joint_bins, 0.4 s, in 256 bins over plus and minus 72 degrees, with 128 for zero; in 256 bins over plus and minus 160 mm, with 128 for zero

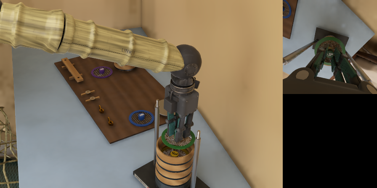R joints 128 41 30 80 -53 -66 -18, 849 -455 218, 0 1 -100, 55 -83 -1, 20. Torso joints 603. Base. Camera 693 -1276 942, 5 81 -58, 100 -6 0

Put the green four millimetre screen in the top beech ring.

129 130 127 130 127 129 128 0 128 128 128 128
